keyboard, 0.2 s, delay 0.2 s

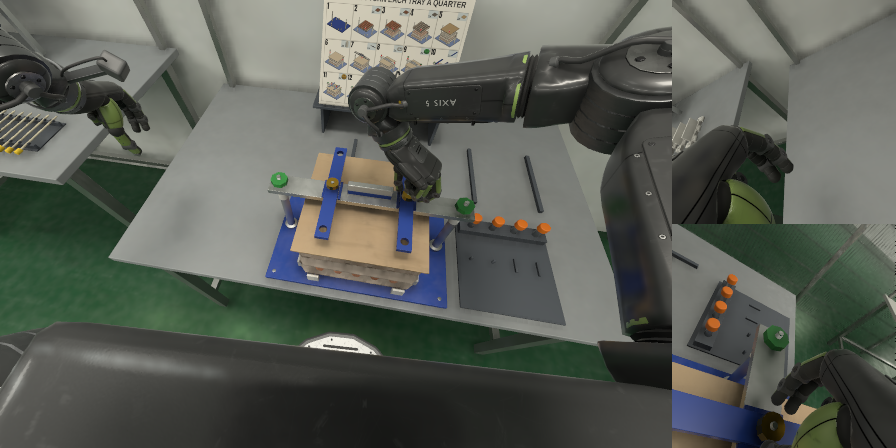R 161 448 347, 1 100 0, 89 -1 -45, 32, tips 15 24 125, 24 70 126, 6 70 125, -10 41 64, -21 39 59. L -388 357 408, 0 100 0, 24 0 -97, 51, tips 15 -14 124, 24 -80 125, 6 -80 125, -10 -40 66, -21 -39 60. Base. Camera 1412, 0 86 51, 100 0 0

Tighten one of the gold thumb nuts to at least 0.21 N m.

R> f3 w1 q23 L> x1
